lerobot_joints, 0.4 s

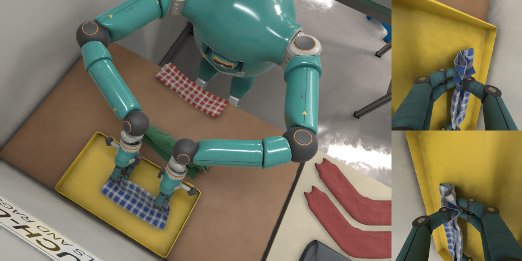R joints 120 51 -81 88 59 -71 -106, 710 -85 834, 62 -1 -78, -78 3 -62, 0, tips 0 -6 142, 12 6 144, -12 7 144. L joints 125 50 -89 88 -119 66 75, 712 71 836, 64 -1 -77, 77 -2 64, 0, tips 0 7 143, 12 -6 144, -12 -6 144. Torso joints 312. Base. Camera 709 137 1669, -31 -10 -95, -49 87 7
{"right_j1.pos": 119.8, "right_j2.pos": 50.6, "right_j3.pos": -80.8, "right_j4.pos": 88.3, "right_j5.pos": 58.7, "right_j6.pos": -70.6, "right_j7.pos": -106.5, "right_grip.pos": 0, "right_thumb_x.pos": 0.0, "right_thumb_y.pos": -5.9, "right_thumb_z.pos": 141.9, "right_index_x.pos": 11.5, "right_index_y.pos": 6.4, "right_index_z.pos": 144.0, "right_middle_x.pos": -11.5, "right_middle_y.pos": 6.8, "right_middle_z.pos": 144.3, "left_j1.pos": 125.4, "left_j2.pos": 49.5, "left_j3.pos": -89.1, "left_j4.pos": 87.5, "left_j5.pos": -118.6, "left_j6.pos": 65.6, "left_j7.pos": 74.8, "left_grip.pos": 0, "left_thumb_x.pos": 0.0, "left_thumb_y.pos": 7.5, "left_thumb_z.pos": 143.0, "left_index_x.pos": 11.5, "left_index_y.pos": -6.1, "left_index_z.pos": 144.0, "left_middle_x.pos": -11.5, "left_middle_y.pos": -5.5, "left_middle_z.pos": 144.2, "t1.pos": 312.1, "forward.pos": 0.0, "left.pos": 0.0, "turn_left.pos": 0.0}

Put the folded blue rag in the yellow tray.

{"right_j1.pos": 120.7, "right_j2.pos": 47.3, "right_j3.pos": -79.1, "right_j4.pos": 78.3, "right_j5.pos": 69.4, "right_j6.pos": -73.2, "right_j7.pos": -116.5, "right_grip.pos": 0, "right_thumb_x.pos": 0.0, "right_thumb_y.pos": 10.9, "right_thumb_z.pos": 132.2, "right_index_x.pos": 11.5, "right_index_y.pos": -7.5, "right_index_z.pos": 137.0, "right_middle_x.pos": -11.5, "right_middle_y.pos": -8.1, "right_middle_z.pos": 137.2, "left_j1.pos": 125.7, "left_j2.pos": 46.4, "left_j3.pos": -87.2, "left_j4.pos": 77.6, "left_j5.pos": -106.8, "left_j6.pos": 68.1, "left_j7.pos": 63.4, "left_grip.pos": 0, "left_thumb_x.pos": 0.0, "left_thumb_y.pos": -12.0, "left_thumb_z.pos": 132.0, "left_index_x.pos": 11.5, "left_index_y.pos": 7.1, "left_index_z.pos": 137.2, "left_middle_x.pos": -11.5, "left_middle_y.pos": 7.7, "left_middle_z.pos": 137.4, "t1.pos": 312.0, "forward.pos": -0.2, "left.pos": 0.1, "turn_left.pos": 0.0}
